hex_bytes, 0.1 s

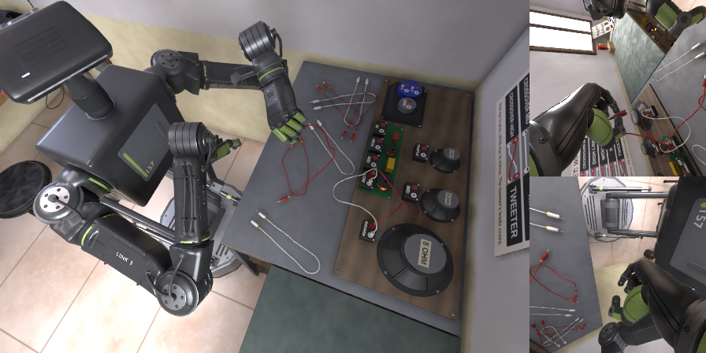R -139 590 403, 58 57 59, -72 70 3, 10, tips 17 29 106, 18 65 107, 6 44 74, -10 40 66, -21 39 60. L 42 507 373, 65 73 -20, 24 5 97, 0, tips 18 -35 106, 19 -56 108, 6 -45 64, -10 -43 57, -22 -41 52. Base. Camera 807, -8 88 46, 100 9 0

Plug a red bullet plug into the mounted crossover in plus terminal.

800800800800800800E3D8008008008008008008008008008008008008008008006AC82575B7F6687801FFF800800800800800800800800800800800800800800800800800800
